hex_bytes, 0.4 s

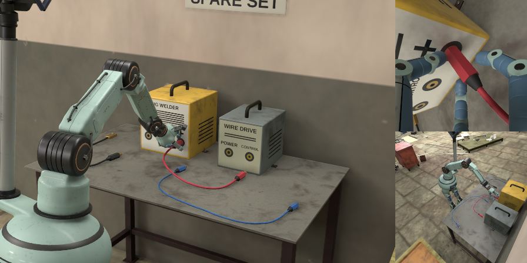R -79 756 2102, 38 61 70, -30 80 -53, 44, tips 0 -30 147, 26 15 146, -26 15 147. Camera 840, 1 32 95, 100 -2 0

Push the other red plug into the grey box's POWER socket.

98C7616477718047FBA60800800800800800800800800800
